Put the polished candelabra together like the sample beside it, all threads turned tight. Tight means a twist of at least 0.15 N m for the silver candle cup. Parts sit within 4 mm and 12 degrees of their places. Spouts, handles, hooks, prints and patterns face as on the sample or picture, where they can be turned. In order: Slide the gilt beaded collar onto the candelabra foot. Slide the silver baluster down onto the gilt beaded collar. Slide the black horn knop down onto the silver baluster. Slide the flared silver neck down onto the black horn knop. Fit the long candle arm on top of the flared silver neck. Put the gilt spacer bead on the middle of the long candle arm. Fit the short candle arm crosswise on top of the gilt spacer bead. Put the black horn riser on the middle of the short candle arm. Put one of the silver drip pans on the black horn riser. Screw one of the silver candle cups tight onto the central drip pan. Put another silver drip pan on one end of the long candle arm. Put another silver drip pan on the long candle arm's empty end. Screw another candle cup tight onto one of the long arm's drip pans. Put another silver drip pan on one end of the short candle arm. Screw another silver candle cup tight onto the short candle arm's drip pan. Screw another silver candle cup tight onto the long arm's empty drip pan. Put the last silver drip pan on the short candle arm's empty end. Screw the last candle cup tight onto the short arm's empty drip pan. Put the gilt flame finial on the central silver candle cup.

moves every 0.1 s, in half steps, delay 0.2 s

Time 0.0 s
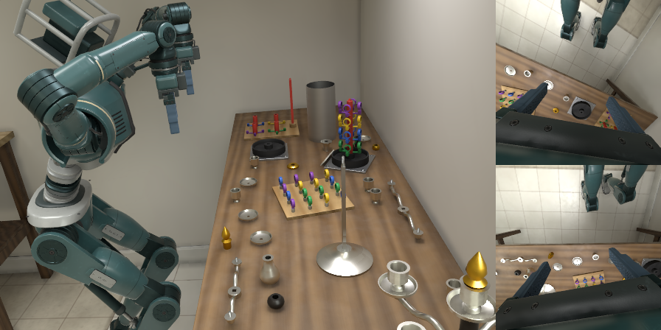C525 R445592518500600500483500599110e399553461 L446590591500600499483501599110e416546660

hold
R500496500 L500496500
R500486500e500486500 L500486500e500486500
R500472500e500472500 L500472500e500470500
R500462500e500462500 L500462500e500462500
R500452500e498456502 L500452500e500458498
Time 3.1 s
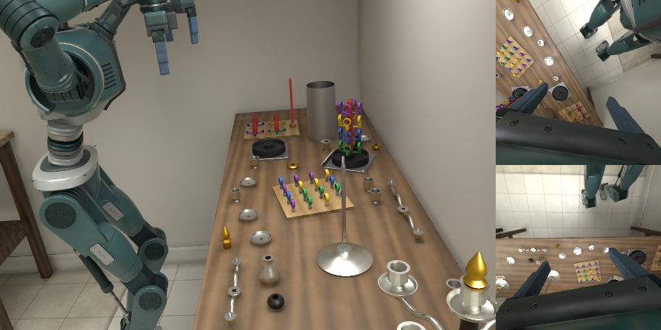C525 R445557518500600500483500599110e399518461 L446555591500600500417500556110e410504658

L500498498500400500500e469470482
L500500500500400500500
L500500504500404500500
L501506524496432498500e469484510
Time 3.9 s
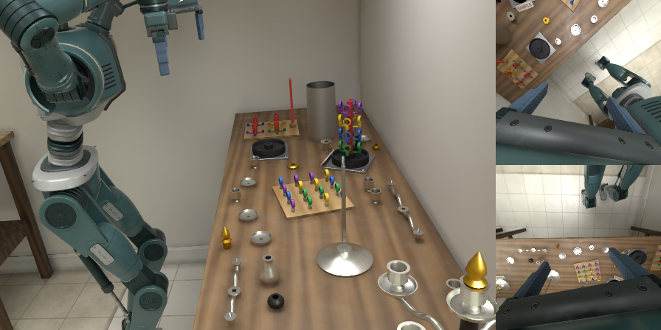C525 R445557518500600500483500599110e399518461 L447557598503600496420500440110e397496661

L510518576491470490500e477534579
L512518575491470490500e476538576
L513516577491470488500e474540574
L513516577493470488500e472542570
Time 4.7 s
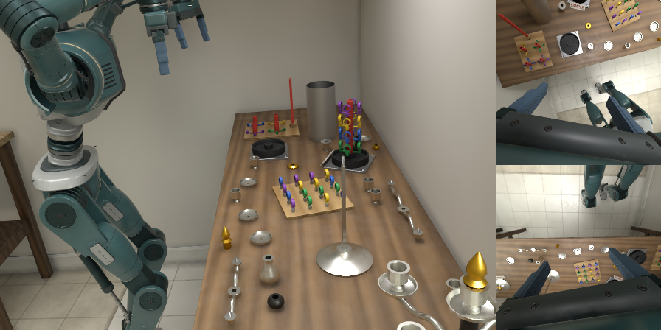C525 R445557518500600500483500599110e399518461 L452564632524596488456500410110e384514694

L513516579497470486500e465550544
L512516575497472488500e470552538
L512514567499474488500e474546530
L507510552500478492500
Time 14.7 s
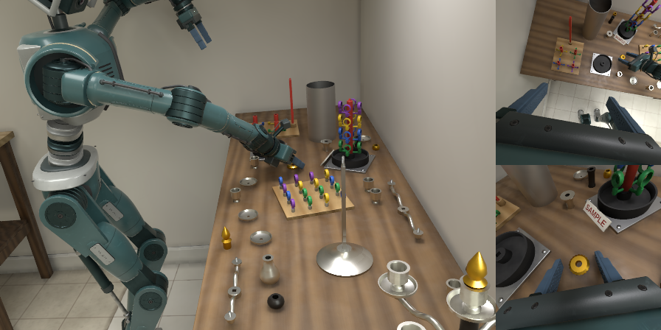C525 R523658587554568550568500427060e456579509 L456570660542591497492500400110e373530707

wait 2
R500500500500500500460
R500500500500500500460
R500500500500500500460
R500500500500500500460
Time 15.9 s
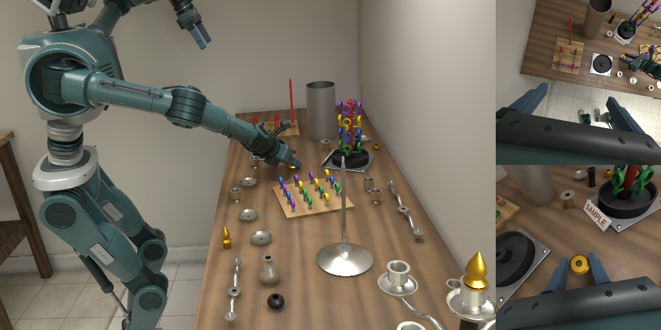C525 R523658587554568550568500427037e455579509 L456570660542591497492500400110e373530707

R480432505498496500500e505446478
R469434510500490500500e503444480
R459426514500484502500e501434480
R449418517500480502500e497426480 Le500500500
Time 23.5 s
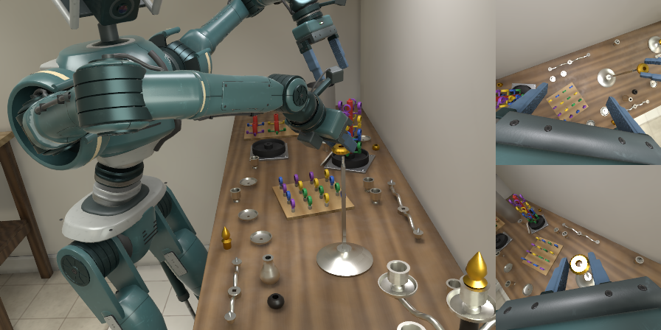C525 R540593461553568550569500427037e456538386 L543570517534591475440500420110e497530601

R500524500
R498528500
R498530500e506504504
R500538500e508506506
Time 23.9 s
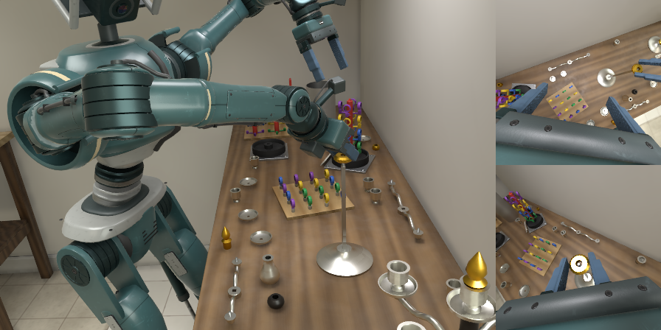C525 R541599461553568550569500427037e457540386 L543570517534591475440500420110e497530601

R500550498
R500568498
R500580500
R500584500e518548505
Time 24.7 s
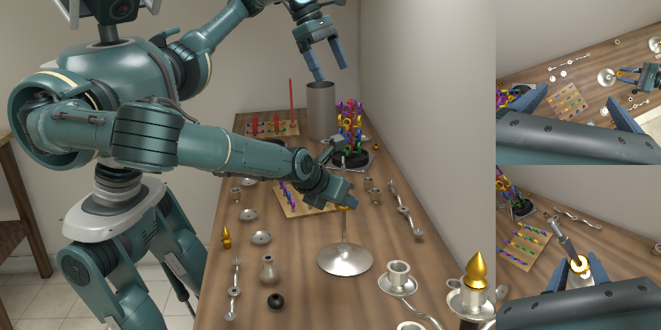C525 R541629461553568550569499427037e463555388 L543570517534591475440500420110e497531601

R500576500502500500500
R500558500
R500540500
R500526500
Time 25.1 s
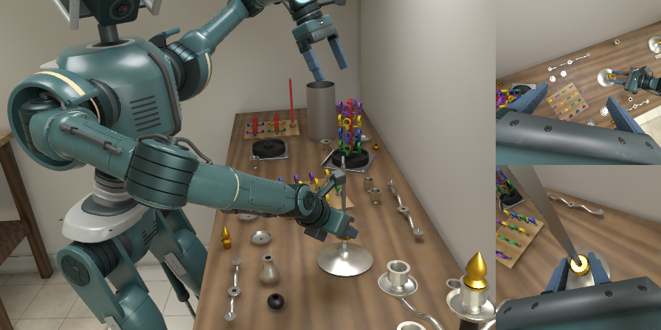C525 R541646461553568550569500427037e465568390 L543570517534591475440500420110e497531601

R500518500
R500510498
hold
hold
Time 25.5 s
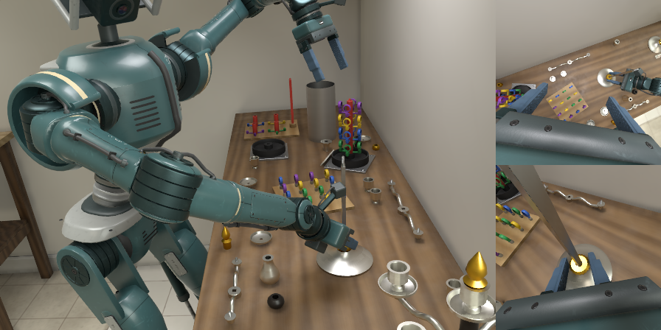C525 R541650461553568550569500427037e465572391 L543570517534591475440500420110e497531601

R500500500500500500515
hold
hold
hold
hold
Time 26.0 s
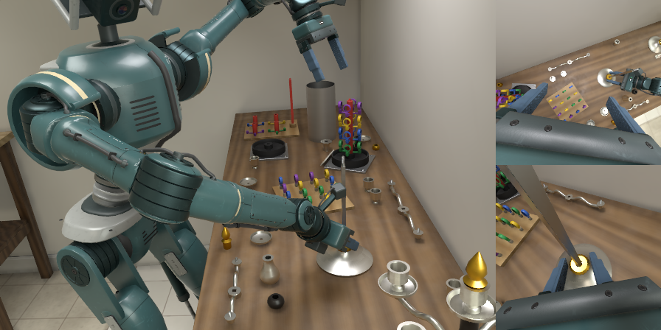C525 R541650461553568550569500427050e465572391 L543570517534591475440500420110e497531601

hold
R483484489500500500514e487484483
R465468478e468482464
R454468475
R447476479
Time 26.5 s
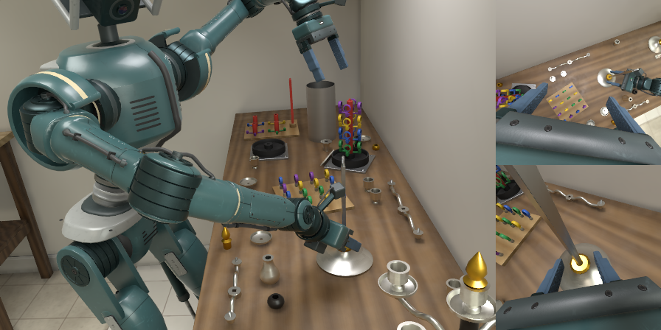C525 R538648459554568550568500427065e461570387 L543570517534591475440500420110e497530601

R433482482
R421484483
R413486481e427504456
R409488481
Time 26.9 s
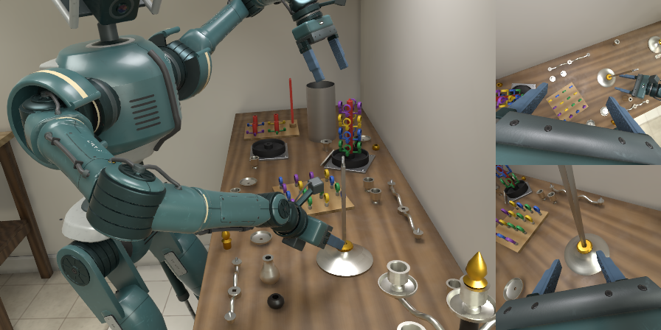C525 R525643454554568550568500427066e447572376 L543570517534591475440500420110e497530601

R413488483
R423490484
R441492489
R462496494
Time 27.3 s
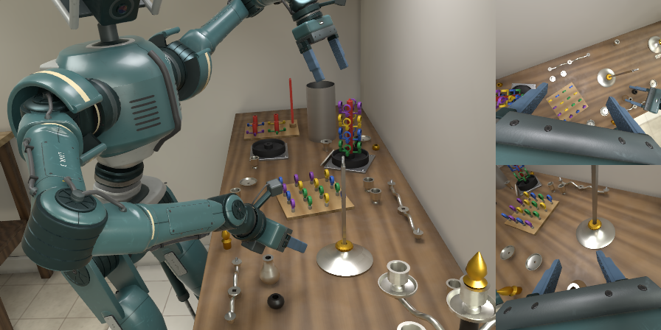C525 R505640450554568549568499427066e430573368 L543570517534591475440500420110e497530601

R480498497
hold
hold
hold
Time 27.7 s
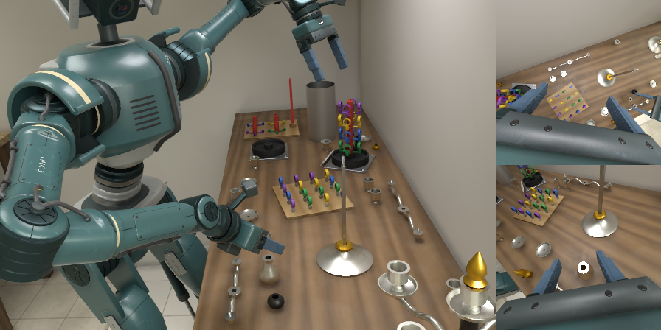C525 R498639448554568549568499427066e425573367 L543570517534591475440500420110e497530601

hold
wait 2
R502524496502500500500
R504550492
R502558494e506528508
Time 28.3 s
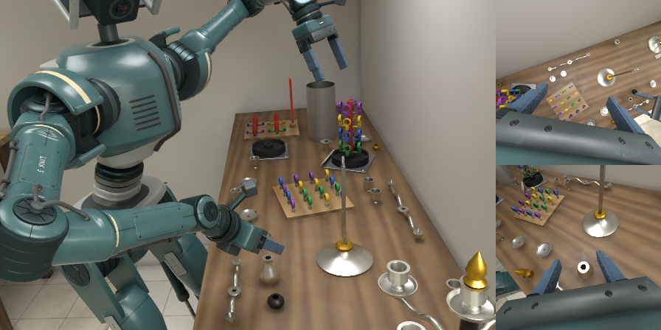C525 R498641448553568550568500427066e425574367 L543570517534591475440500420110e497530601

R502554498
R500546500
R500536498
R502528500
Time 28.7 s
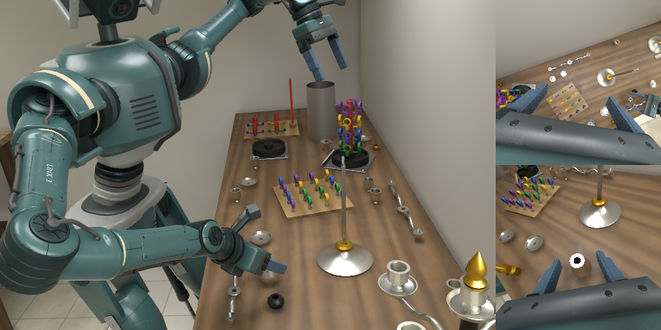C525 R498653447553568550568500427066e426581369 L543570517534591475440500420110e497530601

R502522500e494524506
R500512500
hold
hold
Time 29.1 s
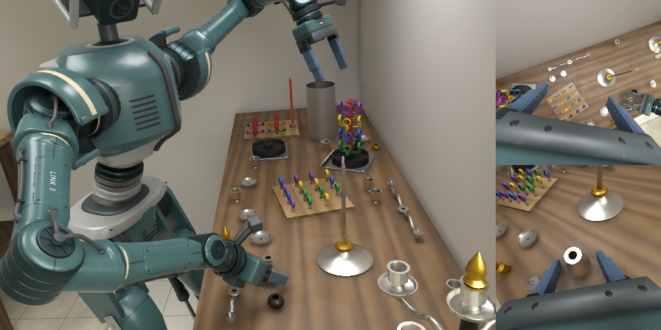C525 R498658447553568550568500427066e425585370 L543570517534591475440500420110e497530601

hold
R500500500500500500460
R500500500500500500460
R500500500500500500460
R500500500500500500460
R500500500500500500460
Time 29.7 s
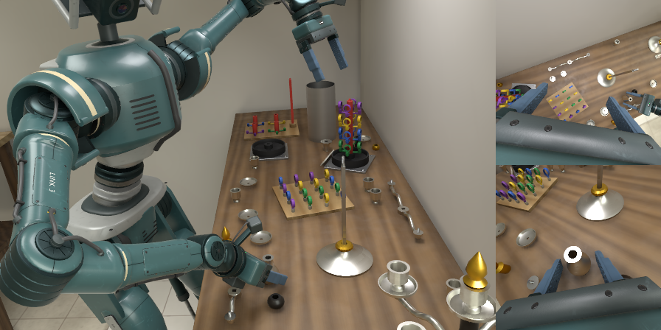C525 R498658447553568550568500427052e425585370 L543570517534591475440500420110e497530601

R500500500500500500490
R500500500500500500490
R500500500500500500490
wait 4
R504472500
R508444502
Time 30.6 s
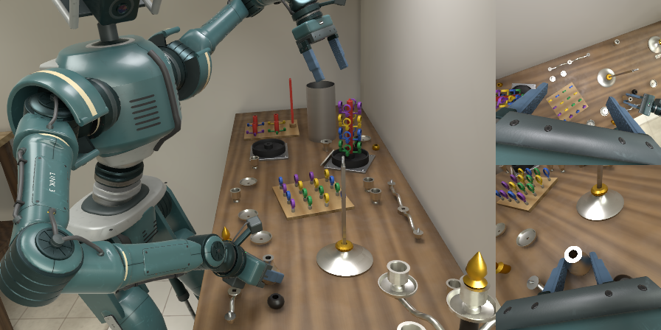C525 R498658447553568550568500427043e425585370 L543570517534591475440500420110e497530601

R512434507
R519434509
R531426512e530454498
R537418516e538446502
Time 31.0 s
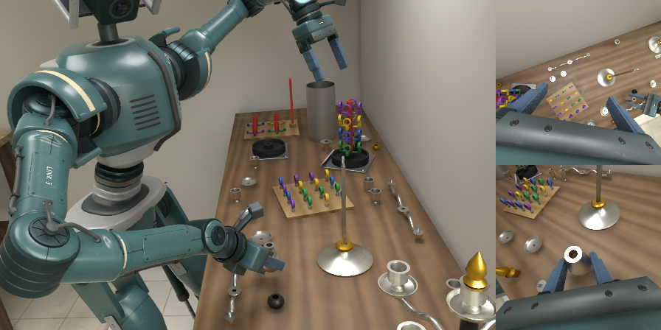C525 R500647448553568550568500427043e427578368 L543570517534591475440500420110e497530601

R541412518
R543410518500500500500
R545408517
R545410515e537442514 Le500500500
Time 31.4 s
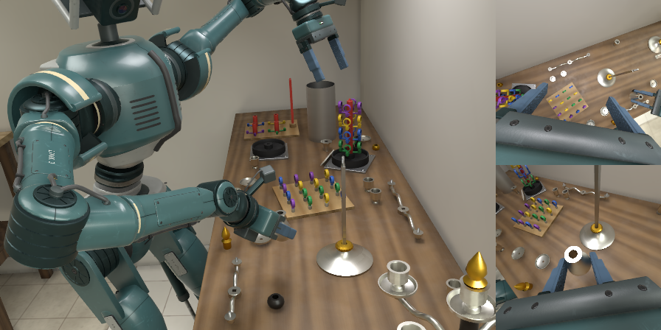C525 R509628452553568550568501427043e435566369 L543570517534591475440500420110e497530601

R545410515e533442518
R545410517e529448516
R543412518498500500500
R541418514
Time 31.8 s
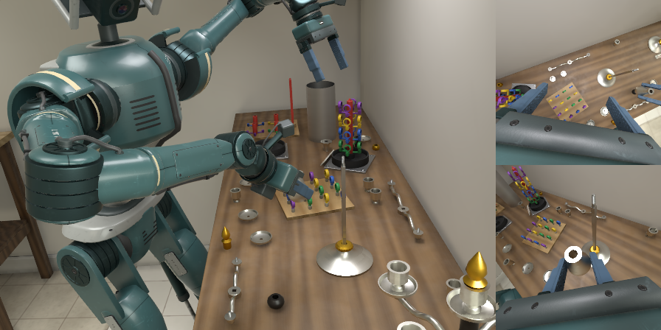C525 R519608456553568550568501427043e442553373 L543570517534591475440500420110e497530601

R531440510
R520458507
R510478503
hold
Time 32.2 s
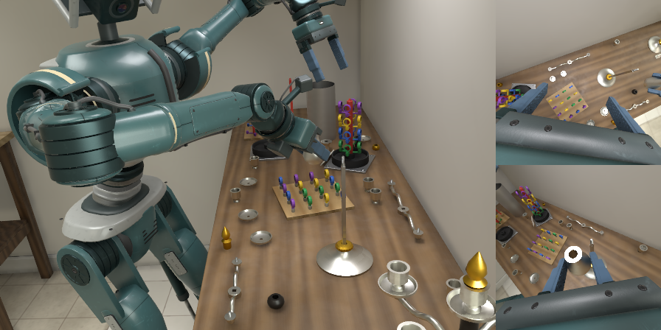C525 R527592459553569550569501427043e447547376 L543570517534591475440500420110e497530601

hold
hold
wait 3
R528500502
R554500507
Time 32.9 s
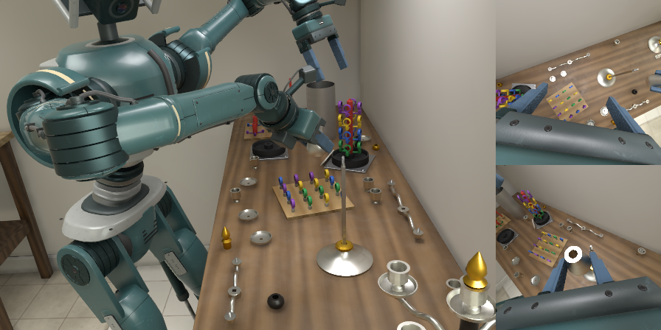C525 R528590459553568550569500427043e447547377 L543570517534591475440500420110e497530601

R556502507500500498500
R544502505
R526506502
R514512501
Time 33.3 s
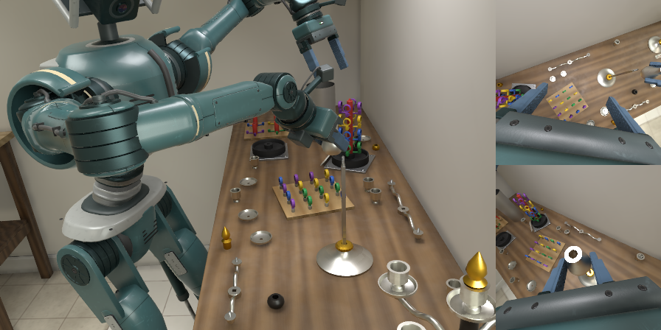C525 R538591460553568550569500427043e455549381 L543570517534591475440500420110e497530601

R506518500
R500522500e502502502
R498526500
R500528500
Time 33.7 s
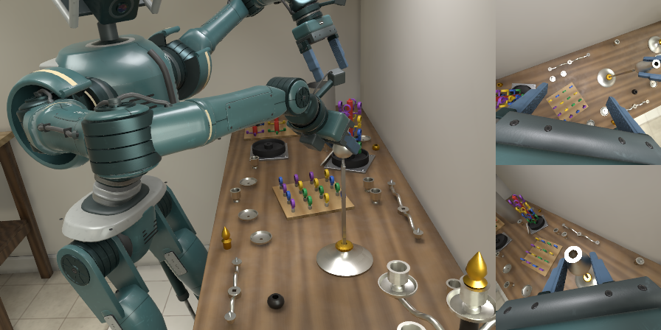C525 R541595461553568550569500427043e456550382 L543570517534591475440500420110e497530601

R500532500
R500540500
R500558498
R500574498
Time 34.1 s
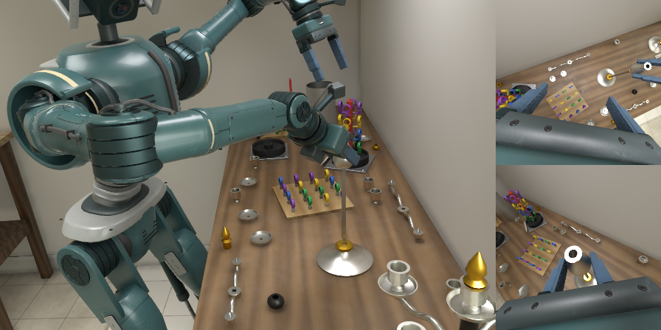C525 R541601461553568550569500427043e457553383 L543570517534591475440500420110e497530601

R502582500
R502584500502500500500e508542508
R500584500e509540510
R500586500e509546512
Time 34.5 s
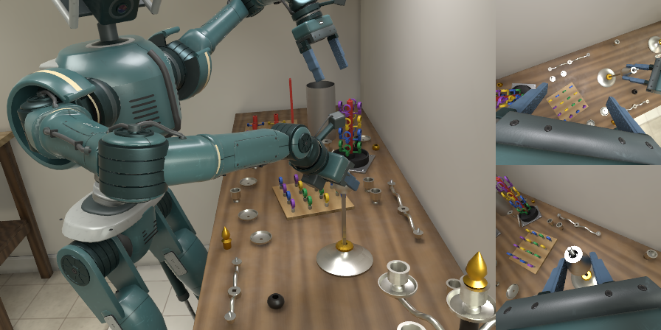C525 R541618461553568550569500427043e459562384 L543570517534591475440500420110e497530601

R500582500e507546512
R500576500e509540514
R500558500e507530512
R500540500e502524508
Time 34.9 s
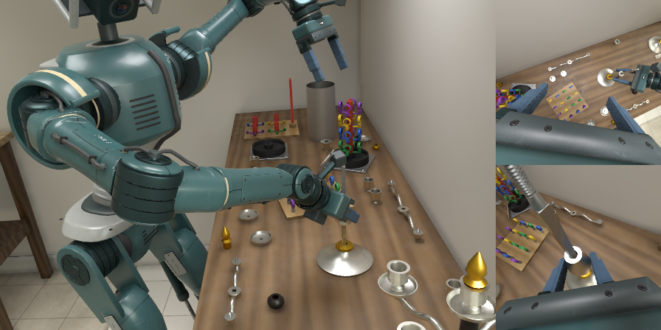C525 R541637461553568550568500427042e460572386 L543570517534591475440500420110e497530601

R500524500
R500518498
R502508498
R500502500
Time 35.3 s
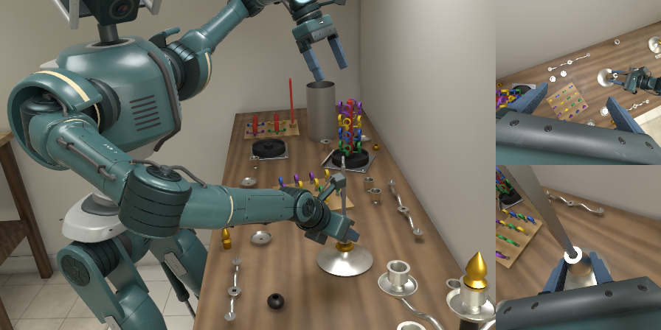C525 R541646461553568550569500427042e461576388 L543570517534591475440500420110e497530601

hold
hold
R500500500500500500516
hold
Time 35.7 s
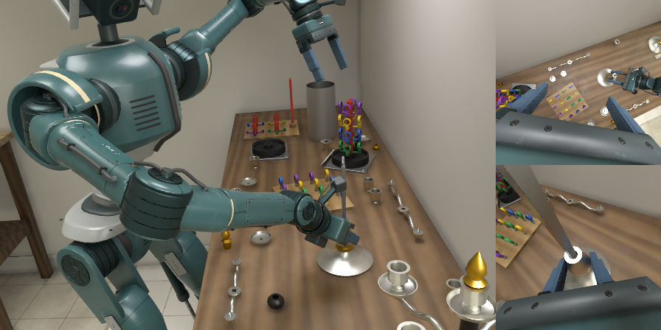C525 R541647461553568550568500427042e461576388 L543570517534591475440500420110e497530601

hold
hold
R500500500
hold
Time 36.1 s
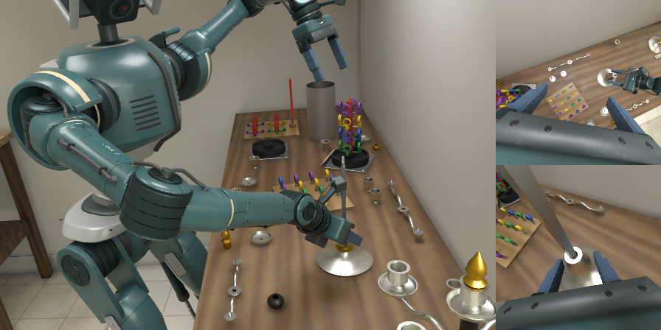C525 R541647461553568550568500427058e461576388 L543570517534591475440500420110e497530601

hold
R483482485
R464466468
R454470459500498500500
R447482457500494500500
R437498454500488500500
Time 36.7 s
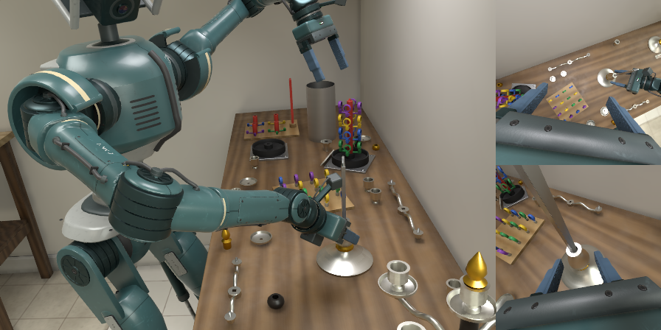C525 R536642456553568550569500427058e454573381 L543570517534591475440500420110e497530601

R429510446500484500500
R422518440500484500500
R418518439500482500500
R418518441500482498500
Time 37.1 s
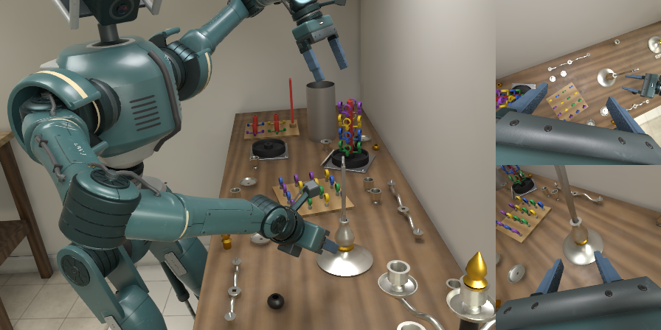C525 R521642445548568555575500434058e439570372 L543570517534591475440500420110e497530601

R425518446500482498500
R441516457498486500500
R462510472498490500500
R481504487
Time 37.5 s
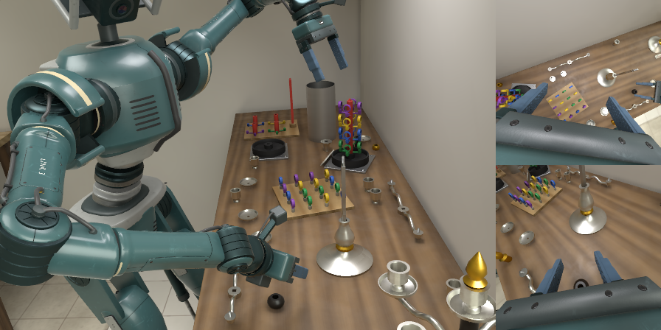C525 R503646432541568561583500444058e420575366 L543570517534591475440500420110e497530601

R496502494
hold
hold
hold
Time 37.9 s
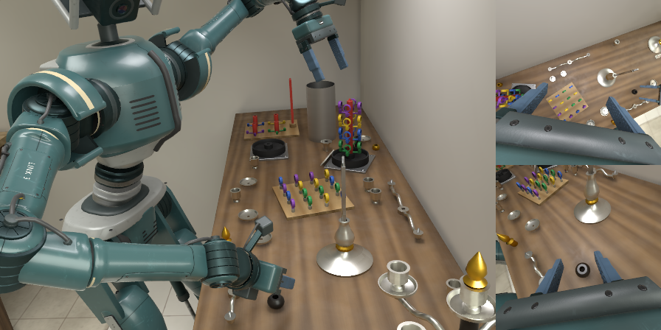C525 R500647429539568562585500447058e418576366 L543570517534591475440500420110e497530601

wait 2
R498524498
R498546496
R500546496
R502534498
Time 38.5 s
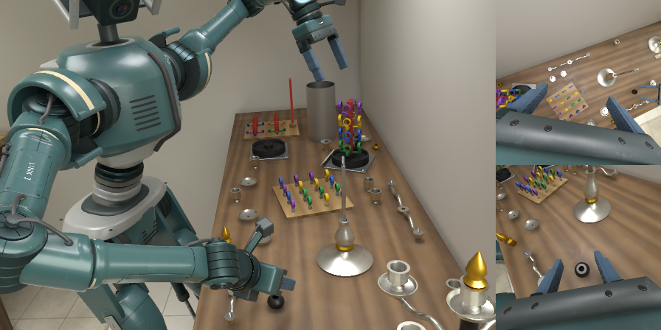C525 R499651429539568562585500447058e418578367 L543570517534591475440500420110e497530601

R500524498
R500520500
hold
hold
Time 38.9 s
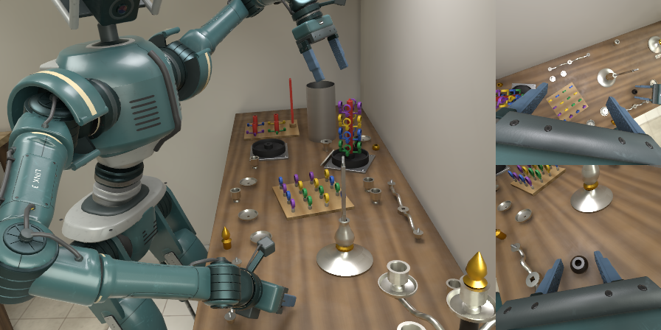C525 R499658428539568562585500447058e419582368 L543570517534591475440500420110e497530601

R500500498
hold
R500500498500500500460
R500500500500500500460
R500500500500500500460
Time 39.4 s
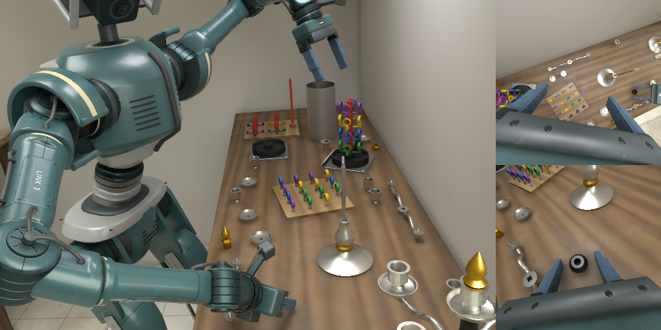C525 R500659428539568562585500447058e419582368 L543570517534591475440500420110e497530601

R500500500500500500460
R500500500500500500460
hold
hold
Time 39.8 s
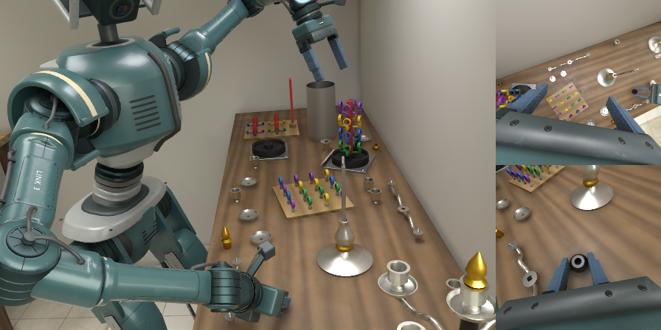C525 R500659428539568562585500447033e419582368 L543570517534591475440500420110e497530601

hold
R504470504e502476494
R508442508e506462492
R515432513
R521434521
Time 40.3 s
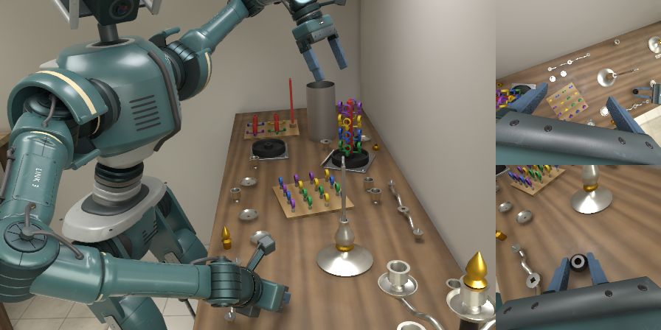C525 R501652429539568562585500447033e420578367 L543570517534591475440500420110e497530601

R532428528
R542418534502498500500
R546412537
R546410539
